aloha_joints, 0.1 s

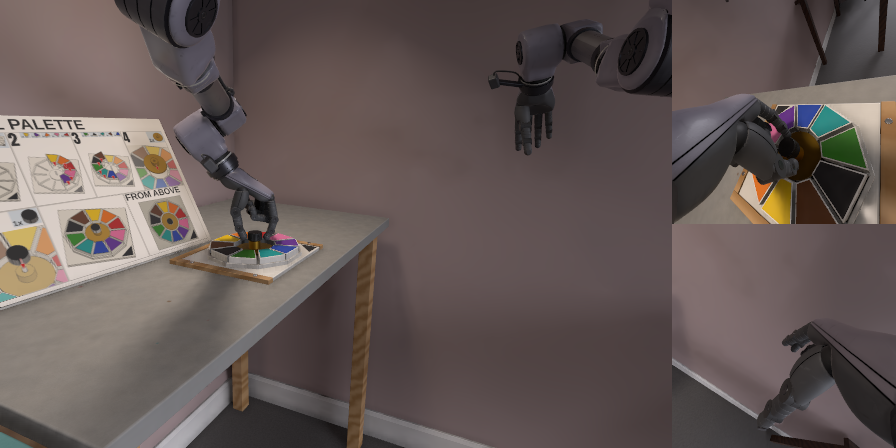R joints 4 -2 105 162 72 -171, 505 -191 241, 0 -16 -99, 98 -22 4, 96, tips 15 -12 123, 26 105 124, 5 106 125, -16 106 122, -40 102 103. L joints -10 28 78 69 -60 -84, 307 379 48, -1 1 -100, -49 87 1, 18, tips 15 -24 124, 22 -69 125, 5 -44 69, -12 -41 60, -27 -38 55. Torso joints 717. Base. Camera -475 128 286, 96 10 -25, 12 -99 5
[-0.183, 0.492, 1.364, 1.205, -1.048, -1.470, 0.19, 0.015, -0.024, 0.124, 0.022, -0.069, 0.125, 0.005, -0.044, 0.069, -0.012, -0.041, 0.060, -0.027, -0.038, 0.055, 0.062, -0.042, 1.835, 2.824, 1.254, -2.986, 1.00, 0.015, -0.012, 0.123, 0.026, 0.105, 0.124, 0.005, 0.106, 0.125, -0.016, 0.106, 0.122, -0.040, 0.102, 0.103, 0.717, 0.000, 0.000, 0.000]

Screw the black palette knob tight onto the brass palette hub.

[-0.336, 0.449, 1.509, 1.003, -0.703, -0.931, 0.19, 0.015, -0.023, 0.125, 0.022, -0.070, 0.126, 0.005, -0.043, 0.073, -0.012, -0.040, 0.065, -0.027, -0.037, 0.058, 0.062, -0.042, 1.836, 2.823, 1.253, -2.986, 1.00, 0.015, -0.012, 0.123, 0.026, 0.105, 0.124, 0.005, 0.106, 0.125, -0.016, 0.106, 0.122, -0.040, 0.102, 0.103, 0.717, 0.000, 0.000, 0.000]
